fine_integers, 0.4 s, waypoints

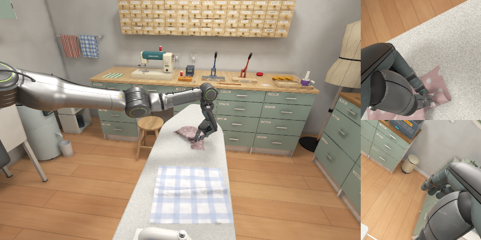R 708 45 1568, 0 0 -100, 100 0 0, 114, tips 18 -13 147, 25 124 148, 5 125 149, -15 125 145, -33 123 122. L 676 631 928, -57 -11 -82, -80 -17 58, 0, tips 17 -46 149, 20 -63 150, 8 -54 75, -12 -51 67, -26 -50 61. Camera 686 -169 1469, -11 87 -48, 99 14 1
70848,4518,156771,22202,22220,-46,11420,1774,-1265,14698,2509,12407,14843,469,12464,14914,-1493,12507,14473,-3344,12295,12239,67639,63051,92759,20304,-16507,-5283,0,1723,-4643,14913,1987,-6252,14988,752,-5372,7456,-1231,-5068,6662,-2603,-4950,6052

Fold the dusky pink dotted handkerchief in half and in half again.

70964,4503,156698,22204,22224,-19,11420,1774,-1264,14699,2510,12407,14843,469,12463,14914,-1494,12507,14473,-3344,12294,12240,65143,62730,93759,20447,-16531,-5189,0,1900,-6482,14230,2260,-4649,14385,755,-5328,7411,-1259,-5102,6626,-2532,-4888,6094
